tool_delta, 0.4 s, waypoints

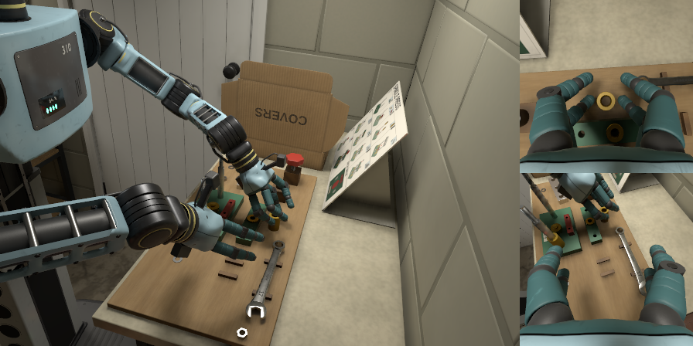R -33 451 519, 43 64 64, 83 0 -56, 112, tips 19 -66 131, 19 66 131, -19 66 131, -19 -66 131. L 87 527 687, 61 76 -22, -35 0 -94, 35, tips 19 26 131, 19 -25 131, -19 -25 131, -19 25 131. Base. Camera 1443, 4 52 85, 100 -7 0

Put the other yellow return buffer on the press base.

Rt500500500i500500500m500500500r500500500 L494500506500500500503t500501500i500498500m500498500r500502500 B500500500
